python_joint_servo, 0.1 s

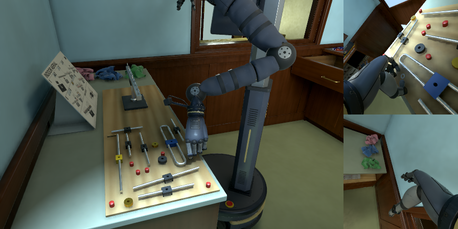R joints 15 121 -20 117 103 -40 21, 449 -442 1221, 0 0 -100, 100 0 0, 96, tips 15 -12 123, 21 106 124, 4 106 125, -13 107 122, -28 104 102. L joints -53 8 30 113 -9 -71 99, 49 516 792, -1 0 -100, 35 -94 0, 16, tips 17 -25 107, 17 -69 107, 6 -44 74, -10 -40 66, -22 -39 60. Torso joints 825. Base. Camera -166 1139 1298, 37 -80 -46, -91 -42 -1
right.servo_j([0.258, 2.106, -0.341, 2.036, 1.795, -0.695, 0.374])
right.gripper.move(0.096)
right.move_thumb(0.015, -0.012, 0.123)
right.move_index(0.021, 0.106, 0.124)
right.move_middle(0.004, 0.106, 0.125)
right.move_ring(-0.013, 0.107, 0.122)
right.move_little(-0.028, 0.104, 0.102)
left.servo_j([-0.921, 0.140, 0.528, 1.973, -0.159, -1.231, 1.721])
left.gripper.move(0.016)
left.move_thumb(0.017, -0.025, 0.107)
left.move_index(0.017, -0.069, 0.107)
left.move_middle(0.006, -0.044, 0.074)
left.move_ring(-0.010, -0.040, 0.066)
left.move_little(-0.022, -0.039, 0.060)
torso.move(0.825)
base.move(0.000, 0.000, 0.000)

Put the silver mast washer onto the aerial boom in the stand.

right.servo_j([0.259, 2.106, -0.342, 2.036, 1.795, -0.694, 0.374])
left.servo_j([-0.911, 0.137, 0.522, 1.955, -0.168, -1.219, 1.725])
left.move_index(0.016, -0.068, 0.108)
left.move_middle(0.006, -0.044, 0.075)
left.move_ring(-0.010, -0.040, 0.067)
left.move_little(-0.021, -0.039, 0.060)
